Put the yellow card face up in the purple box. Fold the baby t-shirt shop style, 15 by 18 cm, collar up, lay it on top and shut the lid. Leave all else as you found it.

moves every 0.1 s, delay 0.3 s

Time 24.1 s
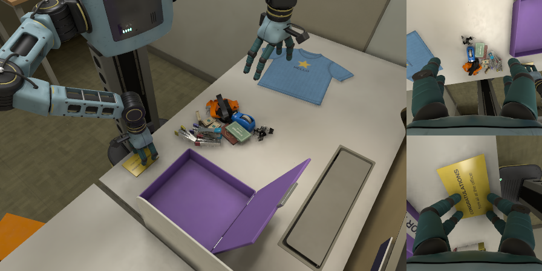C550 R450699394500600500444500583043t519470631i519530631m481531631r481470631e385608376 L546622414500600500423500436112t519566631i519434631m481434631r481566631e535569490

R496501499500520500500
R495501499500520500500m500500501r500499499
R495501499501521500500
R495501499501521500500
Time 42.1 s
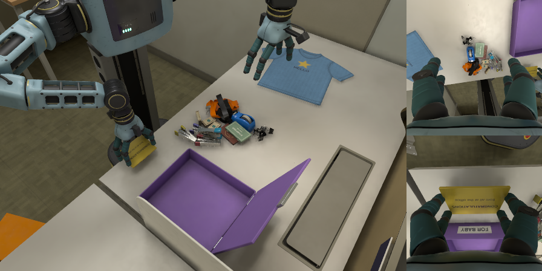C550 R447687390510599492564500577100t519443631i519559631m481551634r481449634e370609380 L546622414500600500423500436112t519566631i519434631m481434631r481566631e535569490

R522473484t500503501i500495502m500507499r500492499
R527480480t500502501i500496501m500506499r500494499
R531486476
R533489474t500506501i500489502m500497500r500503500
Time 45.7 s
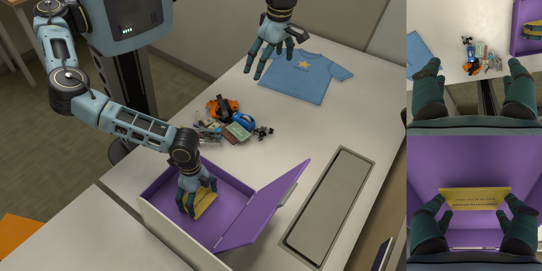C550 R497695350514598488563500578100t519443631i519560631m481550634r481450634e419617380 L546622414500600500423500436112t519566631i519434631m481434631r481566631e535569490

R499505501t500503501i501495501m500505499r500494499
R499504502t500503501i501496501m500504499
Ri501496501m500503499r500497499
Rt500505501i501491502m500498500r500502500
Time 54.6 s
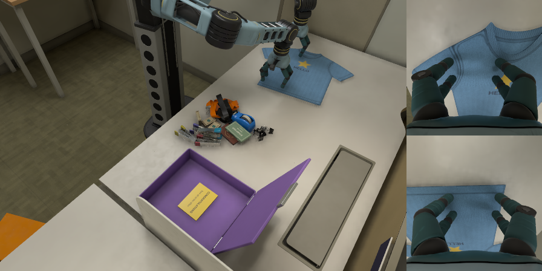C550 R575697488500600500413500550070t519457631i519543632m481542631r481458632e515616448 L606697542500600500587500450070t519543631i519457631m481457631r481543631e584604605

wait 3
L498498500
R498499499
hold
hold
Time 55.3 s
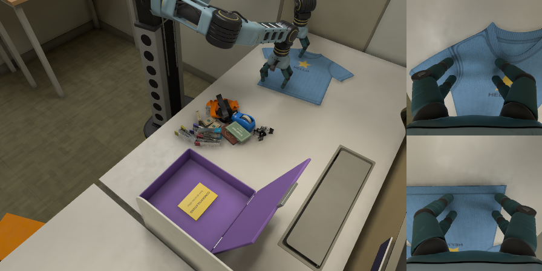C550 R576697488500600500413500549070t519457631i519543632m481542631r481458632e515616448 L606697542500600499587500451070t519543631i519457631m481457631r481543631e584605605

hold
R499501500 L499501500
R499503500 L499503500
R499505500 L499505500
R499505500 L499505500
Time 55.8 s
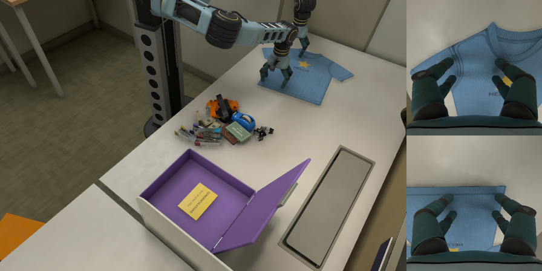C550 R575697488500600500413500549070t519457631i519543632m481542631r481458632e515616448 L605697542500600499587500451070t519543631i519457631m481457631r481543631e584604605

R499504500
hold
hold
hold
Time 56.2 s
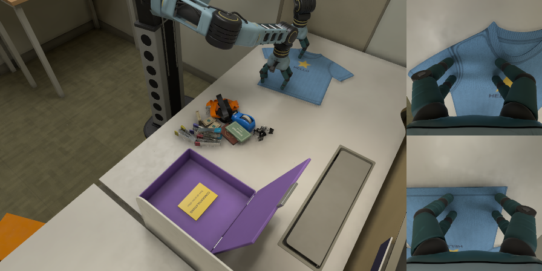C550 R575699488500600500413500549070t519457631i519543632m481542631r481458632e515617448 L606699542500600499587500451070t519543631i519457631m481457631r481543631e584605605

hold
R499500500 L499501500
R499501500 L499502500
R499502500 L499503500
R499503500 L499502500
R499503500 L499502500
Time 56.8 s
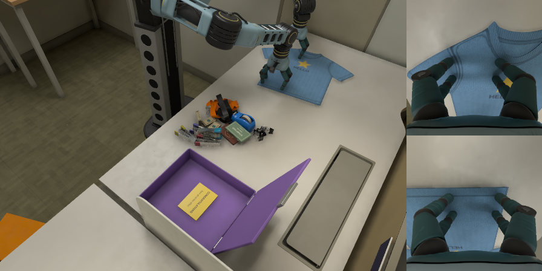C550 R575699488500600500413500549070t519457631i519543632m481542631r481458632e515617449 L606699542500600499587500451070t519543631i519457631m481457631r481543631e584605605

R499503500 L499503500
L499504500
Lt500498500i500501500m500501500r500499500
Rt500511499i500484498m500484498r500516498 L499503500t500492500i500512500m500512500r500488500
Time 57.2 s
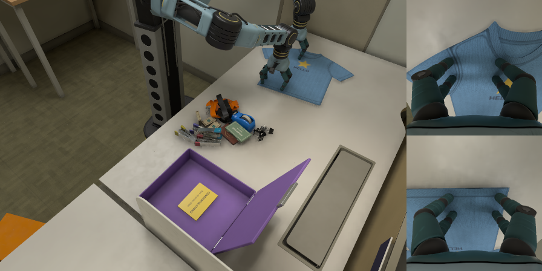C550 R575700488500600500413500549070t519457631i519543632m481542631r481458632e515618449 L606700542500600499587500451070t519543631i519457631m481457631r481543631e584606604

R499502500500500500500t500523496i500467493m500467493r500533493 Lt500485499i500522498m500522498r500478498
Rt500530493i500457487m500457486r500543486 Lt500483498i500526496m500526496r500474496
R499502500t500522494i500469489m500469489r500532489 L499502501i500518497m500518497r500482497
Rt500505499i500492497m500492497r500509497 Lt500498500i500504499m500504499r500496499
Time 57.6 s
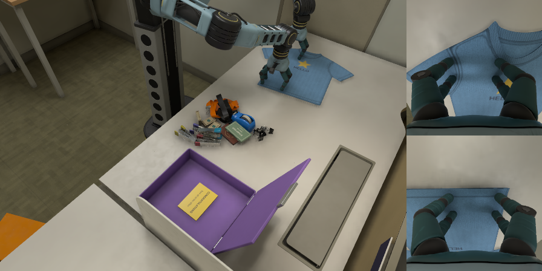C550 R575700488500600500413500549066t519459631i519541631m481540631r481459631e515618449 L606700542500600499587500451067t519541631i519458631m481458631r481542631e584606604

Rt500486505i500519507m500514505r500486505 L498501501t500508502i500489502m500489502r500511502
Rt500477505i500531508m500527506r500473506 Lt500513502i500481503m500481503r500518503
Rt500478504i500529506m500529505r500471505 Lt500513501i500482502m500482502r500518502
Rt500482501m500519502 Lt500510501i500485501m500485501r500515501
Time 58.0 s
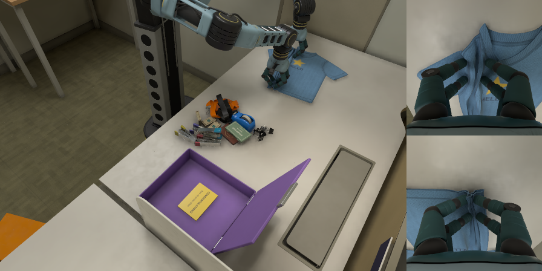C550 R575701488500600500413500549005t519485626i519506623m481510625r481489625e515618449 L606701541500600499587500451029t519526629i519480628m481480628r481520628e584606604

Rt500488500i500512500m500512500r500486500 Lt500506500i500489500m500489500r500511500
Ri500508500m500508500r500491500 Lt500504500i500492500m500492500r500508500
Rt500502500i500502500m500502500r500499500 Lt500502500i500498500m500497500r500503500
Rt500512499i500482498m500482498r500518498 Lt500487499i500520498m500520498r500480498
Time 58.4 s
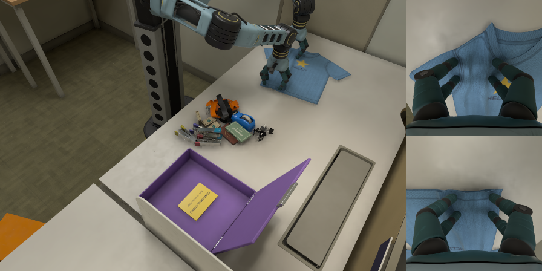C550 R575700488500600500413500549057t519461631i519535631m481536631r481463631e515618449 L605700542500600499587500451060t519539631i519463631m481463631r481538631e584606604

Rt500526496i500463491m500463491r500537491 Lt500474496i500540491m500540491r500460491
Rt500535491i500451479m500450479r500549480 Lt500465490i500551480m500551480r500449480
Ri500464482m500464483r500536483 Lt500474491i500537483m500537483r500463483
Rt500508498i500490495m500489495r500512495 Lt500493498i500511495m500511495r500488495
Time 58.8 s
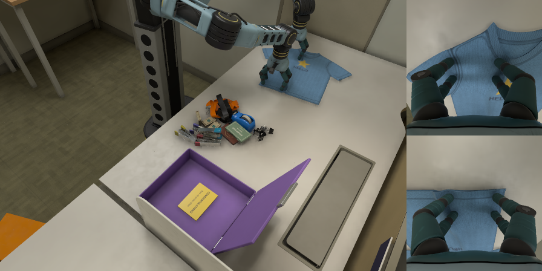C550 R575700488500600500413500549061t519460631i519536630m481537631r481462631e515618449 L606700542500600499587500451063t519540631i519460630m481460631r481540631e584606604

Rt500491503i500515507m500509504r500492503 Lt500510504i500487506m500491504r500508504
Rt500482505i500531510m500524507r500477506 Lt500519505i500472508m500476506r500523506
Rt500480505i500533509m500528507r500474506 L499500500t500520504i500469507m500473506r500526505
Rt500483503i500522504r500479504 Lt500518503i500479504m500479504r500523503
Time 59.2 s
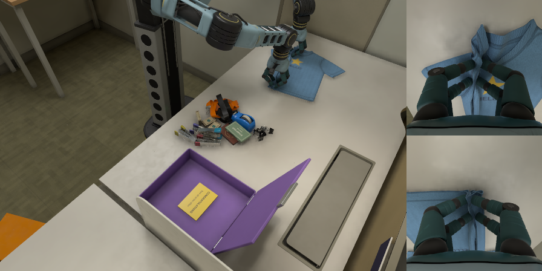C550 R576701488500600500413500549002t519484626i519502621m481509624r481490625e515618449 L606701542500600499587500451004t519515626i519495623m481490625r481510625e584606604

Rt500488501i500513501m500512501r500487501 Lt500512501i500487501m500485501r500516501
R500503499i500508500m500507500r500492500 Lt500508501i500492501m500490501r500511501
Rt500498500i500502500m500502500r500498500 Lt500499500i500498500m500498500r500501500
Rt500513498i500482497m500482497r500519497 Lt500487498i500519497m500520497r500480497
